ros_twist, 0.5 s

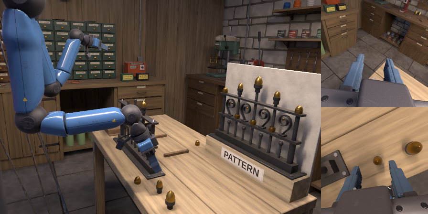R 469 -315 119, 41 -11 -90, -25 -97 0, 54. L 493 496 526, 79 54 -29, 57 -82 0, 40. Base. Camera 76 -1082 573, 45 85 -25, 89 -46 3

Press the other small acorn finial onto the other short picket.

right_twist: {linear: {x: -0.002, y: -0.011, z: -0.062}, angular: {x: 0.00, y: 0.00, z: -0.01}}
right_gripper: {position: 0.054}
left_twist: {linear: {x: 0.000, y: 0.000, z: 0.000}, angular: {x: 0.00, y: 0.00, z: 0.00}}
left_gripper: {position: 0.040}
cmd_vel: {linear: {x: 0.000, y: 0.000}, angular: {z: 0.000}}
